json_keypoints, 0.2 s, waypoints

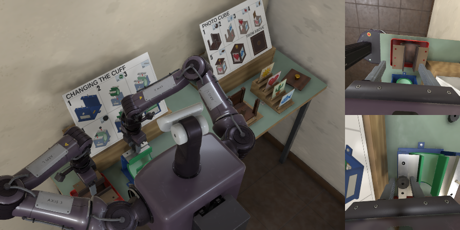R 489 -77 141, 0 0 -100, -99 -16 0, 36. L 377 198 261, 0 0 -100, 100 5 0, 80. Base. Camera -400 411 1572, 50 -39 -77, -59 -80 2
{"right": {"points": [489.0, -76.8, 261.3, 516.9, -72.3, 141.4, 461.8, -81.1, 141.3]}, "left": {"points": [377.4, 198.3, 381.3, 427.2, 200.5, 261.3, 327.4, 195.9, 261.4]}, "base": [0.0, 0.0, 0.000]}

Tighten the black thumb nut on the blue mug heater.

{"right": {"points": [489.2, -77.0, 261.2, 505.8, -71.1, 141.2, 472.9, -82.6, 141.2]}, "left": {"points": [377.4, 198.1, 381.4, 427.2, 200.4, 261.3, 327.4, 195.7, 261.4]}, "base": [0.1, -0.1, 0.000]}
